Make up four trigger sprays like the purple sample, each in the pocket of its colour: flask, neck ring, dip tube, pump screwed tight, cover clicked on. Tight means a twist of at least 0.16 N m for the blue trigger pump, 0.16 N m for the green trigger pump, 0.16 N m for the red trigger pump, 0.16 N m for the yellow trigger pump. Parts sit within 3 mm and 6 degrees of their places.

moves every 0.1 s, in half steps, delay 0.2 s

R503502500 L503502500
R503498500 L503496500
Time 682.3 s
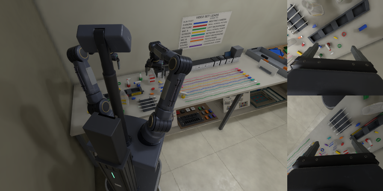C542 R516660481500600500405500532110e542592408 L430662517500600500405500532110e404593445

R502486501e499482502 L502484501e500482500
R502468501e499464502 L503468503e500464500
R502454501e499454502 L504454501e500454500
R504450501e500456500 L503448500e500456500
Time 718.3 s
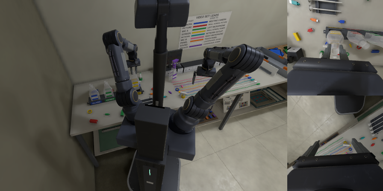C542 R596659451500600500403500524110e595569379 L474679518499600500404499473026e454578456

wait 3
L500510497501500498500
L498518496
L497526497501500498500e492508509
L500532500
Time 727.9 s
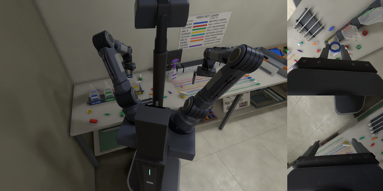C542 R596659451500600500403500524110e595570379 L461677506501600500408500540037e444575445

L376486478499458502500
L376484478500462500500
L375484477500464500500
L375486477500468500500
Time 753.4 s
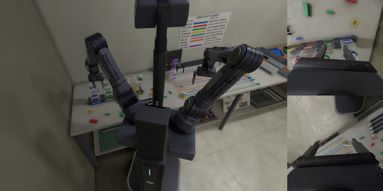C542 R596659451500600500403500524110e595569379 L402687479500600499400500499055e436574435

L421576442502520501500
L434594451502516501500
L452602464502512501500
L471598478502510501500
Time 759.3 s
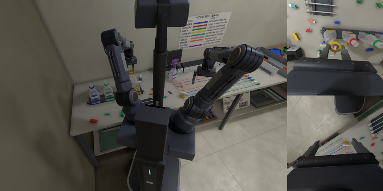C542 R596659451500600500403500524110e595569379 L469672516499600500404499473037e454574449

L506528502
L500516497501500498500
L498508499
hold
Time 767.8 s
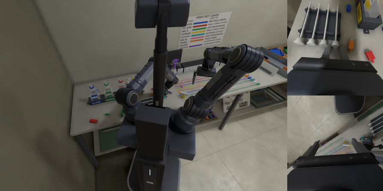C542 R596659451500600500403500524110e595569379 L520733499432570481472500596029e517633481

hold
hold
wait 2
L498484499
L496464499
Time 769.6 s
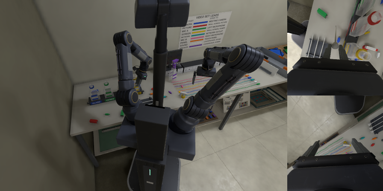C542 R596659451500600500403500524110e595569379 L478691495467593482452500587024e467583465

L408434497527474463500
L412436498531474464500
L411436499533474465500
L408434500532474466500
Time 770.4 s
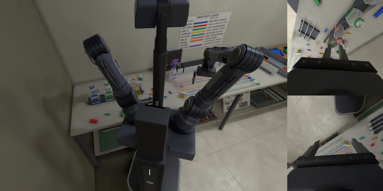C542 R596659451500600500403500524110e595569379 L438662495519595524422500562024e442569416

L397428500528482482500
L396428498526484485500
L395428496523486488500
L398432496519488490500
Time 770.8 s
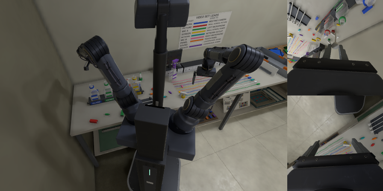C542 R596659451500600500403500524110e595569379 L416646495527584547414500550024e444568410

L398440496515490492500
L405456497514492493500
L423488497510494495500
L447518497507496498500
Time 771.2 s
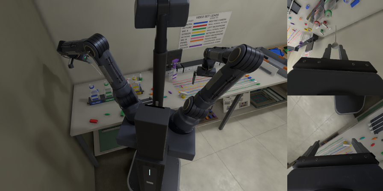C542 R596659451500600500403500524110e595569379 L394632494528575560410500543024e442569418

L474532499504498498500
L493528499501498498500
L501518498
L501508498
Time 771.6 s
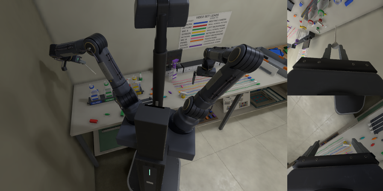C542 R596659451500600500403500524110e595569379 L384634494528571564409500541024e438572429

hold
hold
hold
L501482498
L501464498496500502500
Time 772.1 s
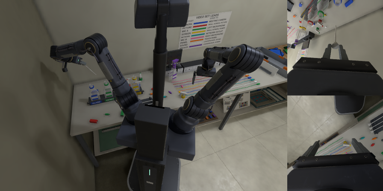C542 R596659451500600500403500524110e595569379 L384636494528571564408500540024e438572430

L503458500472502511500
L504466501448502521500
L500500497440500527500
L497534492447498525500
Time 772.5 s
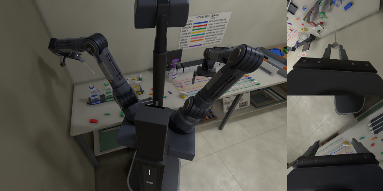C542 R596659451500600500403500524110e595569379 L384629494525580554409500541024e439571428

L497544495468500515500
L500536497488500505500
L500520497
hold
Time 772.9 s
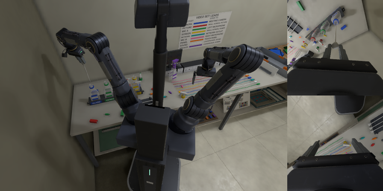C542 R596659451500600500403500524110e595569379 L384634493511596526409500541024e440572431

L501504498
hold
hold
hold
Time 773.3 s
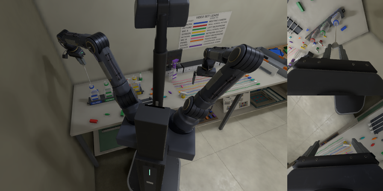C542 R596659451500600500403500524110e595569379 L384636493511596526408500540024e440572432

hold
L502506501
L502514501501500498500
L502528501
L500540500
L500560500
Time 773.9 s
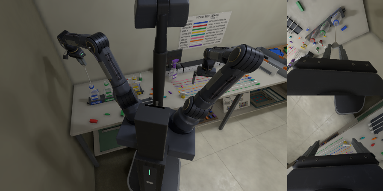C542 R596659451500600500403500524110e595569379 L384638493512596526408501540024e440572432

L500578497
L500594497
L500604497
L500600497
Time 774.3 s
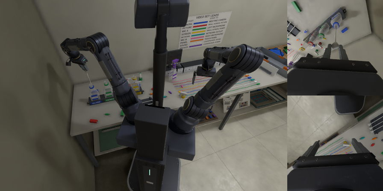C542 R596659451500600500403500524110e595569379 L384652493512596526408501540024e439573435

L498586496
L500564497
L500542500
L501522498
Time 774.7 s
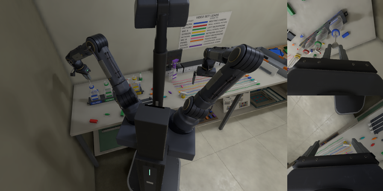C542 R596659451500600500403500524110e595569379 L384672493512596526408501540024e435577442

hold
L498502499
L500502500
hold
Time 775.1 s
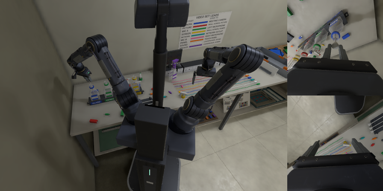C542 R596659451500600500403500524110e595569379 L384676493512596526408501540024e434579444

hold
hold
L500512497497500503500
L500522500493500505500
L500530500
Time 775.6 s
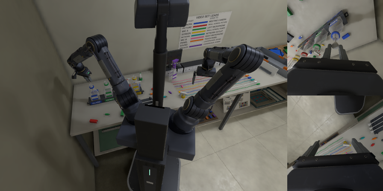C542 R596659451500600500403500524110e595569379 L384676493512596526408500540024e434579444

L500530500
L501524498e500508516
L501520498
L501512498
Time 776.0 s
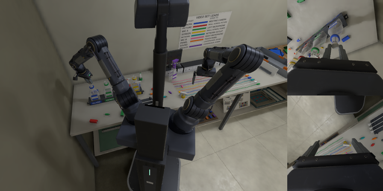C542 R596659451500600500403500524110e595569379 L384682493510597523408500540024e434580447

L500508497499500502510
hold
hold
hold
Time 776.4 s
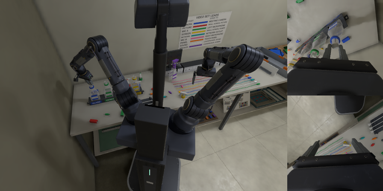C542 R596659451500600500403500524110e595569379 L384684493510597523408500540024e434581449

hold
hold
hold
hold
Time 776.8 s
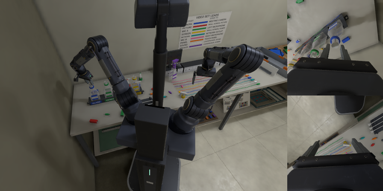C542 R596659451500600500403500524110e595569379 L384684493510597523408500540034e434582449

hold
hold
hold
hold
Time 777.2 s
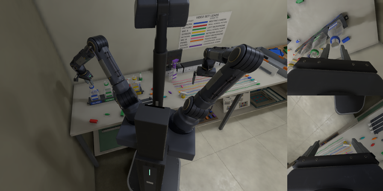C542 R596659451500600500403500524110e595569379 L384684493510597523408500540034e434582449

hold
hold
L501484498500500500494
L508466499500502500500
L535460499499504502500
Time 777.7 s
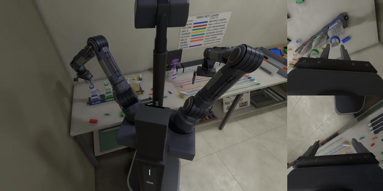C542 R596659451500600500403500524110e595569379 L384684493510597523408500540034e434582449

L569468496493506502500
L602486495490508505500
L617508496488510505500
L626522495483514507500
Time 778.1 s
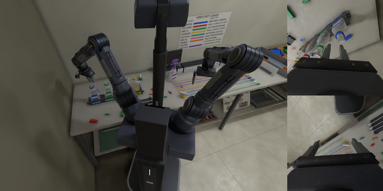C542 R596659451500600500403500524110e595569379 L392676493509597521410500543028e438576442

L629528495482518508500
L624530494480520511500
L623530492477522514500
L620528493476524519500
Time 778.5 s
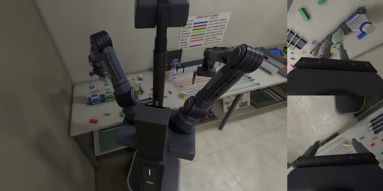C542 R596659451500600500403500524110e595569379 L418680492505599509414500552028e444571435

L618526491475528520500e562502551
L620526493473530522500e584508562
L617526496473530525500
L617526496475530529500
